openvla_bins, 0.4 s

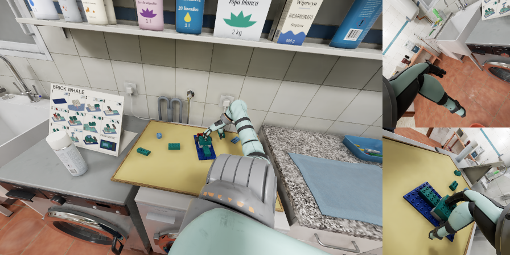R 121 59 773, -4 78 63, -99 5 -13, 71, tips 13 -3 105, 19 81 105, 4 81 104. L -548 246 172, -7 79 61, 91 30 -28, 81, tips 13 10 103, 18 -89 104, 3 -90 105. Base. Head -66 36. Camera 1432, 7 -79 -61

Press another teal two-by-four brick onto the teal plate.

128 120 123 128 128 128 245 128 126 128 129 132 128 129 131 128 128 127 129 128 128 128 255 128 128 128 128 128 128 128 128 128 128 128 128 128 128
